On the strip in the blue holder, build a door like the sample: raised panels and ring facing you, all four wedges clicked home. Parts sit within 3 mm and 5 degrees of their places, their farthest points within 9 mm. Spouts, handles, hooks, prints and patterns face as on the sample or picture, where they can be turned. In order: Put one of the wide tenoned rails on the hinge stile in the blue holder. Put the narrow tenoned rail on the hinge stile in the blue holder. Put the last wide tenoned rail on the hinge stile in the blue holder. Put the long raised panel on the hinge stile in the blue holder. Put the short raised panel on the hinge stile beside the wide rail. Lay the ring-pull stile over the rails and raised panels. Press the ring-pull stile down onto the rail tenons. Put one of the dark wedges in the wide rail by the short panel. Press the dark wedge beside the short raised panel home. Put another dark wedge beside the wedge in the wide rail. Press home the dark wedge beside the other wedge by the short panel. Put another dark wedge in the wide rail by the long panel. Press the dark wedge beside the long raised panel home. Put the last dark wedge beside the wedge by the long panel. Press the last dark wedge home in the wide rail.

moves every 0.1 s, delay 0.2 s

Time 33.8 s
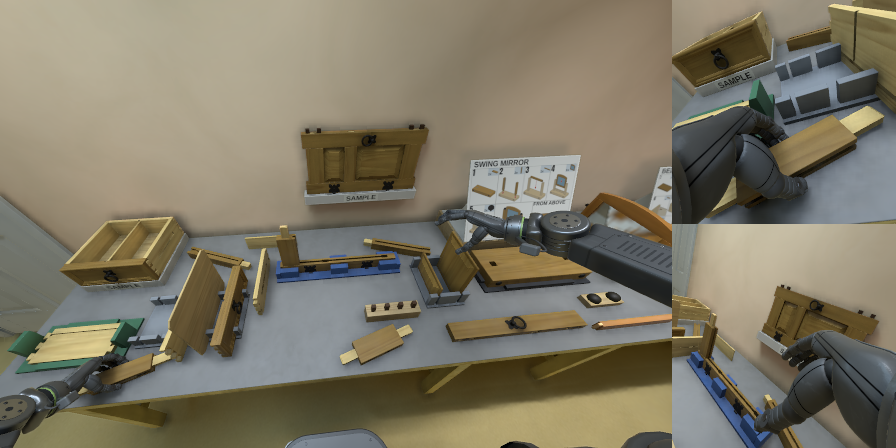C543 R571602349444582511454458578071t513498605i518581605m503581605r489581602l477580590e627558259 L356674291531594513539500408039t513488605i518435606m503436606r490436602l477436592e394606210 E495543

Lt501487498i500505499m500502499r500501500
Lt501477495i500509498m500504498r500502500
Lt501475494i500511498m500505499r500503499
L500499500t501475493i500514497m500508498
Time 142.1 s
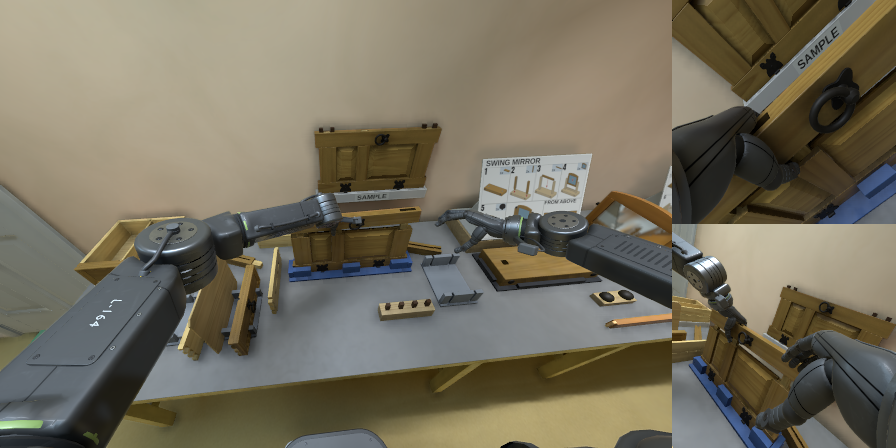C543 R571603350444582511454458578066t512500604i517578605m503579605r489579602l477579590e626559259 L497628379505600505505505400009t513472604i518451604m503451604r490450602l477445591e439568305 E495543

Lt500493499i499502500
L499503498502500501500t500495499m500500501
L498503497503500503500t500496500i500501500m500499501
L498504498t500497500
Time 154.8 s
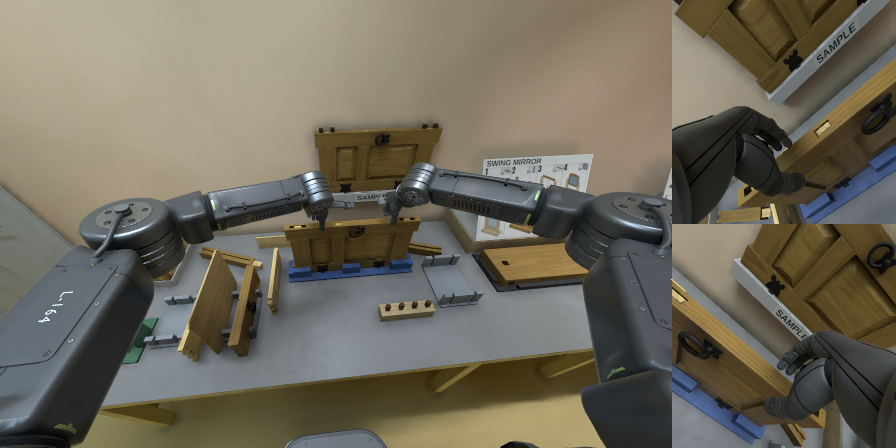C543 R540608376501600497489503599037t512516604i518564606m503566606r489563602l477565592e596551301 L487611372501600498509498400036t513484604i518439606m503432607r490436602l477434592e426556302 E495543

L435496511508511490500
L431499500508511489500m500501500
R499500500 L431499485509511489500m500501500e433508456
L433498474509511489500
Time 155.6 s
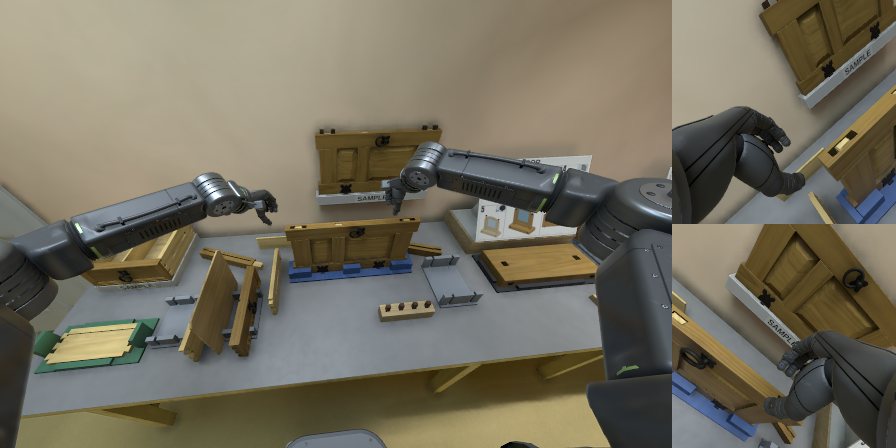C543 R540601376501600497489503599035t512516604i518563605m503563605r489563602l477565592e597548302 L448606370525596513487517402035t513484604i517437605m503436605r490436602l477434592e388561277 E495543

L439499464508510489500
L443498458508510490500
L449498451507509491500
L455497446506509491500
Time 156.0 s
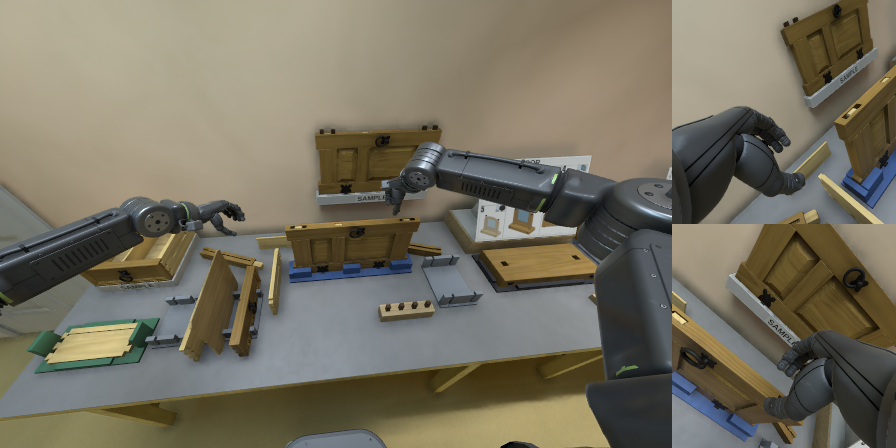C543 R540601376501600497489503599035t512516604i518563605m503563605r489563602l477565592e597548301 L427606358539590518478528407035t513484604i517437605m503436605r490436602l477434592e376563257 E495543

L460498442505509492500
L466497443505508492500
L478498459
L490498478
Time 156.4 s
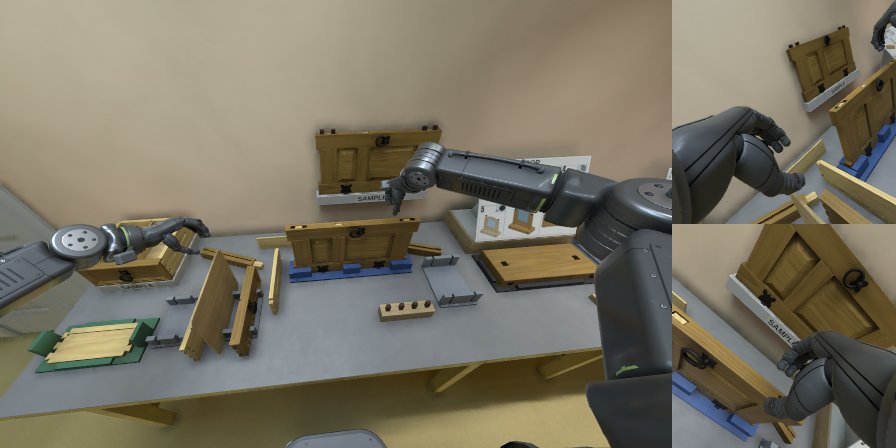C543 R540601376501600497489503599035t512516604i518563605m503563605r489563602l477565592e597549302 L411605340549585520472537412035t513484604i517437605m503436605r490436602l477434592e372561237 E495543

L498499493500502498500
hold
hold
hold
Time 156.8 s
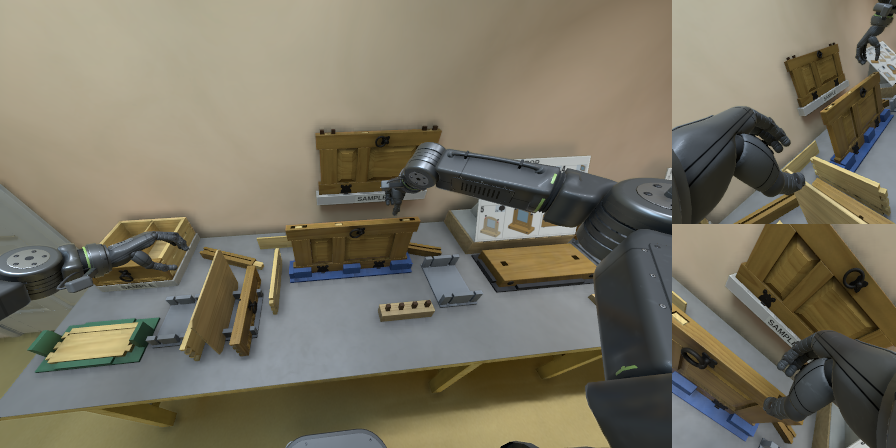C543 R540601377501600497489503599035t512516604i518563605m503563605r489563602l477565592e597549302 L407604333552583521470541414035t513484604i517437605m503436605r490436602l477434592e371559233 E495543

hold
L502500498
R502499498
R503500498 L503500499
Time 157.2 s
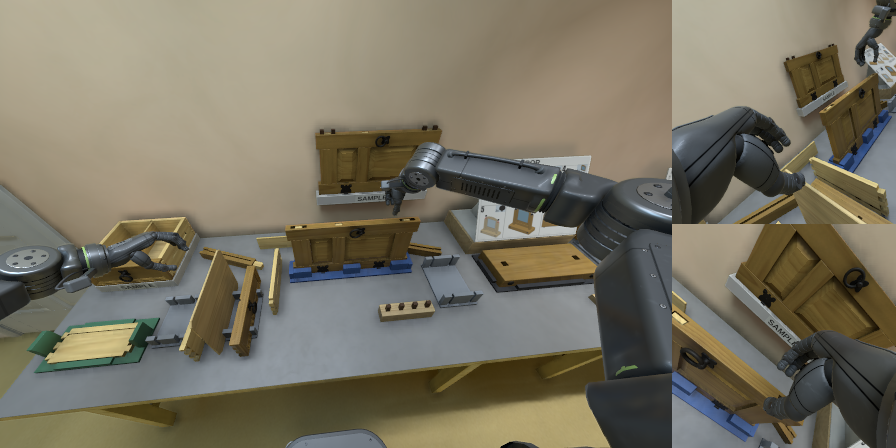C543 R540601377501600497489503599035t512516604i518563605m503563605r489563602l477565592e597549302 L407604333553582520470541414035t513484604i517437605m503436605r490436602l477434592e371560233 E495543

hold
hold
hold
hold
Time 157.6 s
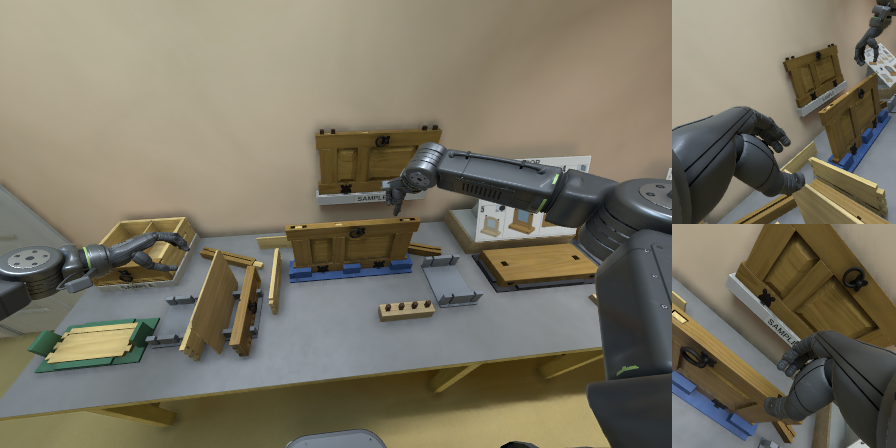C543 R540601376501600497489503599035t512516604i518563605m503563605r489563602l477565592e597549302 L407604333553582520470540414035t513484604i517437605m503436605r490436602l477434592e371560233 E495543

Rt500499500i499502500m500499500
Rt500494501i498508502m500492497r500495498l500499500
Rt500485501i497515501m501479483r501482489l502487497
Rt501480500i496521499m501475466r502472473l505471485
Rt501480498i497518497m501482465r502476461l505469466
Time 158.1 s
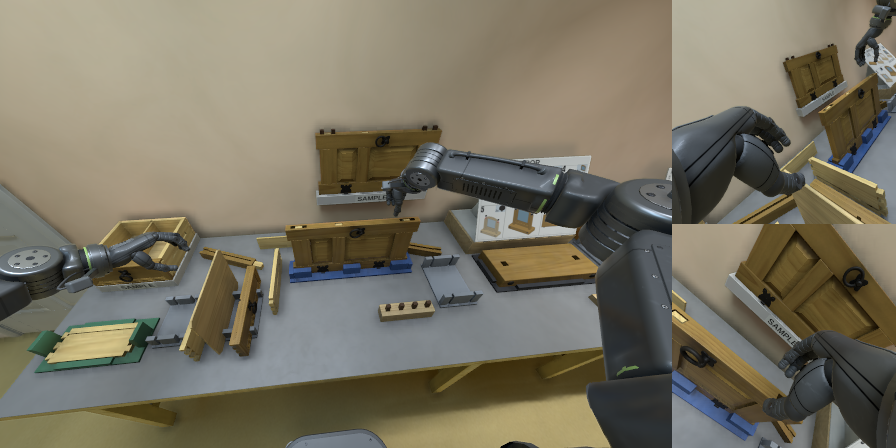C543 R540601376501600497489503599040t512510605i516571607m504554600r490557599l478562592e598549302 L407604333553582520470540414035t513484604i517437605m503436605r490436602l477434592e371560233 E495543

Rm500494478r501489467l502481463
Rm501498491r501498481l500495475
Rm501500495l500500492
Rr500500497l501500498
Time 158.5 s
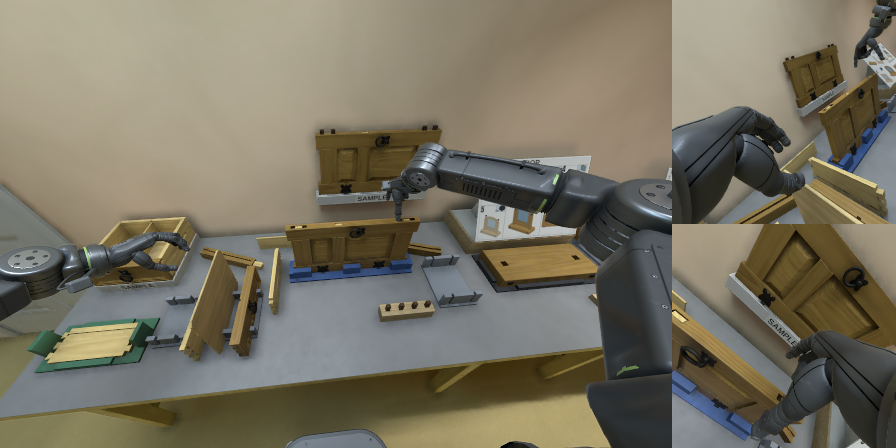C543 R540601376501600497489503599060t513491604i513588604m505536566r491534559l482532554e598549302 L407604333553582520470540414035t513484604i517437605m503436605r490436602l477434592e371560233 E495543

R503504489t499509501i499489502l501501498
R507513472t499515501i499483502m500500499
R511523456t500514501i500484501
R514529448t500511500i500489500 L501499498
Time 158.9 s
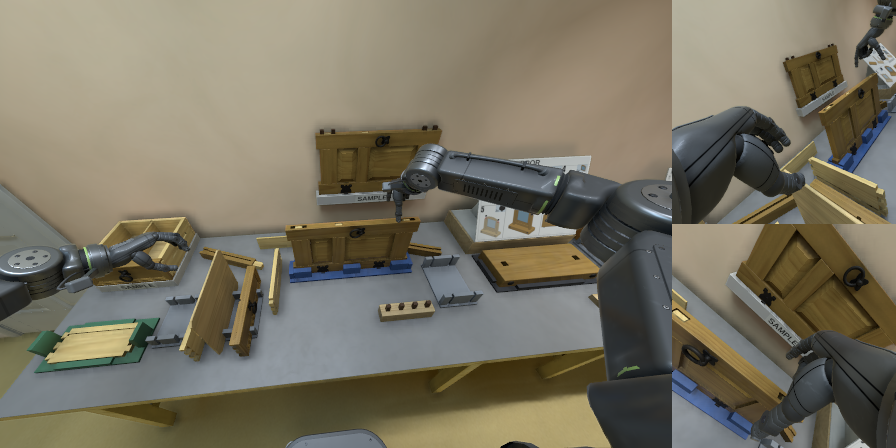C543 R541602375501600497489503599053t513495604i513583605m506536563r492534556l482532551e598549301 L408604333553582520470540414035t513484604i517437605m503436605r490436602l477434592e371560233 E495543

R514534448t500511500i500490500
R513539451t500512500i500488500
R511545456t500510500i500488500
R509549460t500509500i500494500
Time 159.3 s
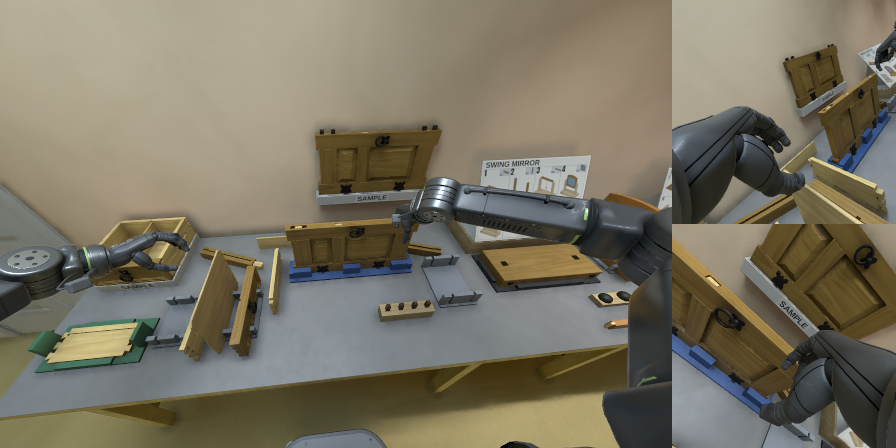C543 R545614357501600498489502599026t512512605i513564606m505536562r492534556l482533551e609554292 L407604333553582520470540414035t513484604i517437605m503436605r490436602l477434592e371560233 E495543

R509552463t500500499i500496499
R508553465t501510498i502487497m500500499r500500498l500500498
R509553466t500503500i500499500m499500500r500500499l500500499e506521489
R508553466t501508499i501494499m500500499e504520491
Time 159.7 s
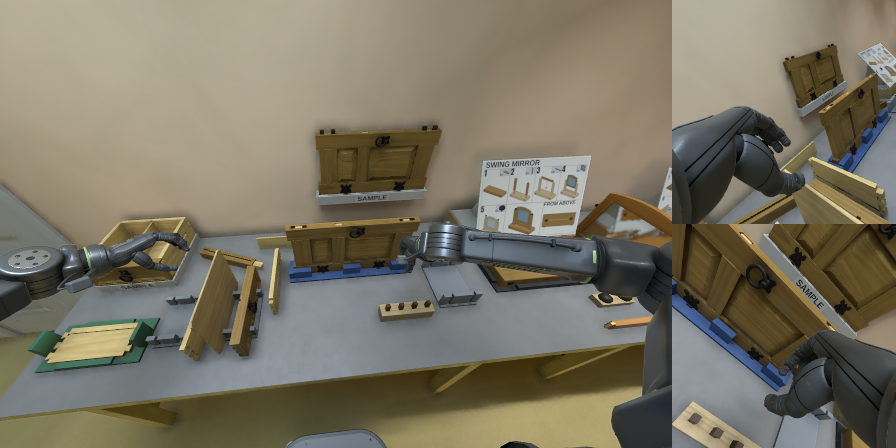C543 R548631344501600497489503599014t513519604i513555605m505536562r492534555l482533550e614562286 L407604333553582520470540414035t513484604i517437605m503436605r490436602l477434592e371560233 E495543

R507552471t500498501i499506501m500500501r500500501l500500501e501519495
R505549480t499499501
R503539488t499498501
R502524494
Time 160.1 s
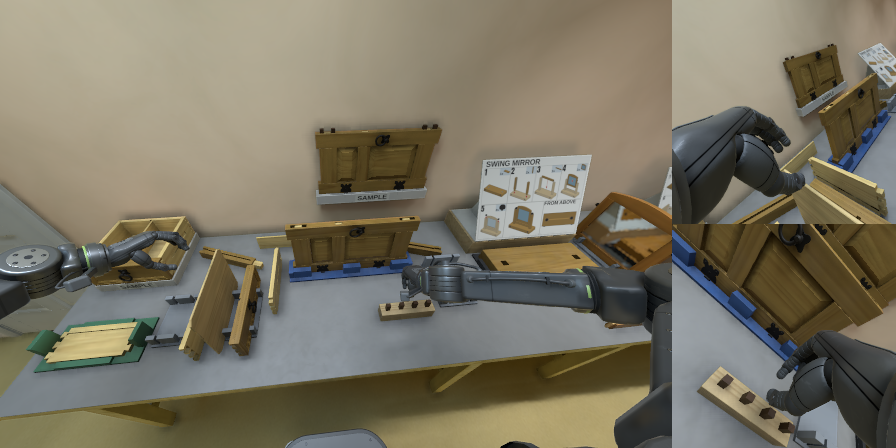C543 R551648334501600497489503599011t513523604i513555605m505536562r492534555l482533550e614568284 L407603333553582520470540414035t513484604i517437605m503436605r490436602l477434592e371559233 E495543

hold
hold
hold
hold
